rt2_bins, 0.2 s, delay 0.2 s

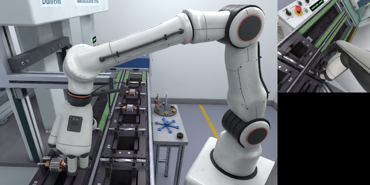R 455 398 1065, 43 -28 -86, -48 74 -48, 66, tips 21 23 177, 34 110 178, 9 110 178, -14 57 94, -30 55 85. Base. Camera 50 650 1494, 53 -72 -44, -80 -60 1

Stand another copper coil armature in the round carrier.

0 145 148 122 116 134 119 132 128 128 128 128 128 128 128 128 128 128 128 128 128 128 128 128 128 128
